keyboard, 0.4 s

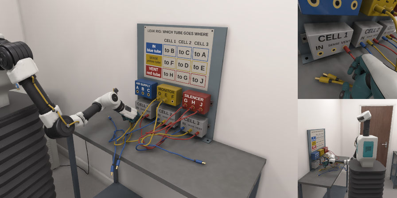R -99 595 1193, -1 91 41, 100 0 3, 11, tips 17 28 106, 18 65 108, 6 44 74, -10 40 66, -22 39 60. Base. Camera 636, 0 36 93, 100 -1 0

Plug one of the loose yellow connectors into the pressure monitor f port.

> a14 f6 w37 q6 l10 x1 thumb 0 0 1 index 0 3 2 middle -1 0 1 ring 1 0 0 little 1 0 0
